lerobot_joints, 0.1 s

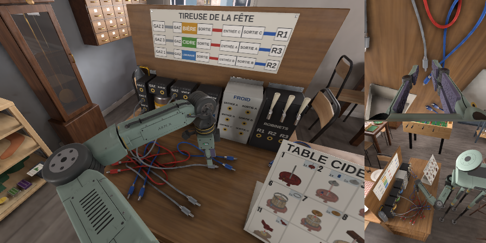R joints -77 90 80 119 -102 -89 33, 638 82 63, 5 -20 -98, 97 25 -1, 30. Torso joints 600. Base. Camera 235 33 561, 72 30 -63, 38 -92 0
{"j1.pos": -77.2, "j2.pos": 90.0, "j3.pos": 79.7, "j4.pos": 118.9, "j5.pos": -101.9, "j6.pos": -89.2, "j7.pos": 33.2, "grip.pos": 25, "t1.pos": 599.6, "forward.pos": 0.0, "left.pos": 0.0, "turn_left.pos": 0.0}

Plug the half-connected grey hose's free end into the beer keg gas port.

{"j1.pos": -77.3, "j2.pos": 89.6, "j3.pos": 80.1, "j4.pos": 119.0, "j5.pos": -101.4, "j6.pos": -89.0, "j7.pos": 33.2, "grip.pos": 25, "t1.pos": 599.5, "forward.pos": 0.1, "left.pos": 0.1, "turn_left.pos": 0.0}
